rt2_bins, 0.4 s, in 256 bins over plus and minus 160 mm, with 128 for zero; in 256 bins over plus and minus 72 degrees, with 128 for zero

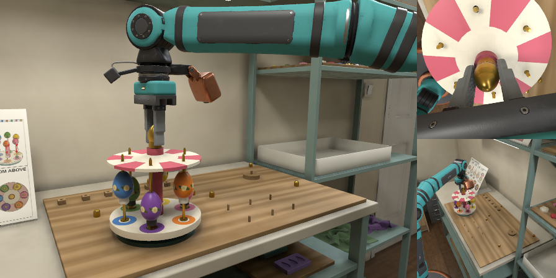R 401 552 216, 0 0 -100, 93 38 0, 30. Base. Camera -261 583 318, 96 -22 -16, -22 -98 1

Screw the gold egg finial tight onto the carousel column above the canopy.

0 128 128 128 128 128 85 191 128 128 128
